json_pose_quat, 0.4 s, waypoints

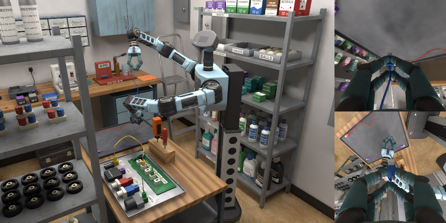R 510 -82 448, 1 42 -91, -100 1 0, 10, tips 18 -11 129, 19 15 130, -19 3 132, -19 -6 132. L 512 -35 103, -17 -56 -81, 98 -21 -6, 0, tips 18 7 132, 19 -8 132, -19 -6 132, -19 6 132. Base. Camera 444 1620 884, -7 -91 -40, -100 9 -2
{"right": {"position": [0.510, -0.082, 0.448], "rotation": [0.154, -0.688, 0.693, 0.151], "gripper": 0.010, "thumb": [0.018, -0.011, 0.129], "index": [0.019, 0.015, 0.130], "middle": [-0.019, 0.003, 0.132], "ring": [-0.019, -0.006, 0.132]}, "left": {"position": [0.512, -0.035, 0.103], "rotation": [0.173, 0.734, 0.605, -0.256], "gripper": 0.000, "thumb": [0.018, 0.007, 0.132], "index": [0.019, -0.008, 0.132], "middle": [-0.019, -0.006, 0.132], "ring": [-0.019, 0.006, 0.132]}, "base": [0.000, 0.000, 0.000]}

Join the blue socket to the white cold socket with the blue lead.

{"right": {"position": [0.510, -0.081, 0.449], "gripper": 0.000, "thumb": [0.018, 0.019, 0.110], "index": [0.019, -0.030, 0.094], "middle": [-0.019, -0.042, 0.085], "ring": [-0.019, 0.040, 0.087]}, "left": {"position": [0.513, -0.034, 0.106], "thumb": [0.018, -0.025, 0.105], "index": [0.019, 0.037, 0.088], "middle": [-0.019, 0.037, 0.089], "ring": [-0.019, -0.038, 0.089]}}
